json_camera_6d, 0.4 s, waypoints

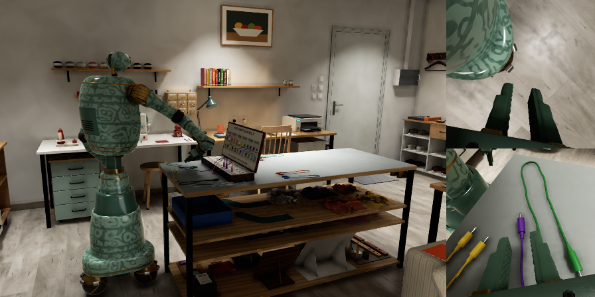R -234 78 2318, -67 53 51, 51 -16 84, 23. L -856 332 2589, -13 99 5, -79 -13 60, 20. Base. Camera 1404, 1 -98 -20
{"right": {"position": [-0.234, 0.078, 2.318], "rotation": [-0.531, -0.831, 0.165, 0.515, -0.161, 0.842], "gripper": 0.023}, "left": {"position": [-0.856, 0.332, 2.589], "rotation": [-0.600, -0.037, -0.799, -0.790, -0.131, 0.599], "gripper": 0.020}, "base": [0.000, 0.000, 0.000]}

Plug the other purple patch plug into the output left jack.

{"right": {"position": [-0.271, 0.108, 2.345], "rotation": [-0.509, -0.836, 0.205, 0.578, -0.155, 0.801], "gripper": 0.023}, "left": {"position": [-0.856, 0.332, 2.589], "rotation": [-0.600, -0.037, -0.799, -0.790, -0.130, 0.599], "gripper": 0.020}, "base": [0.000, 0.000, 0.000]}
